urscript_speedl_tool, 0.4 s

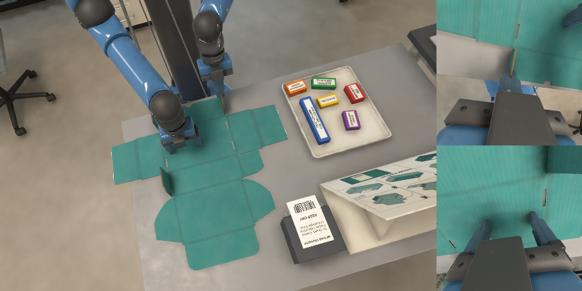R -183 791 375, 0 100 0, -97 0 -24, 79. L -68 750 540, 6 97 -24, -97 0 -23, 3. Base. Camera 805, -9 90 42, 100 10 0

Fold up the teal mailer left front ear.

speedl(in_tool([0.000, 0.000, 0.000, 0.00, 0.00, 0.00]), a=5) # right
rq_move(38) # right
speedl(in_tool([0.049, -0.001, -0.024, 0.01, -0.06, 0.01]), a=5) # left
rq_move(255) # left
set_base([0.000, 0.000, 0.000])
